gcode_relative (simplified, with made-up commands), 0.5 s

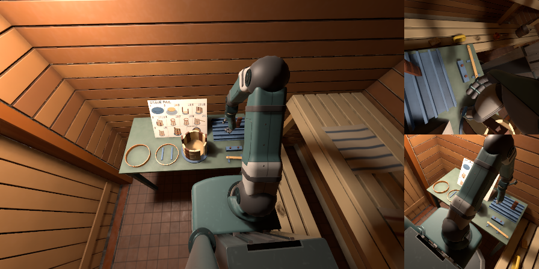R 524 -23 1013, 42 28 -86, -79 -36 -50, 30, tips 15 24 124, 24 69 125, 6 69 125. Base. Head -4 58. Camera 9 168 1744, 53 -4 -85, -7 -100 0

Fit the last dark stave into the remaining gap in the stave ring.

G91 G1 X82.3 Y-104.0 Z-2.0 A-2.0 B6.1 C-19.1 S30.0
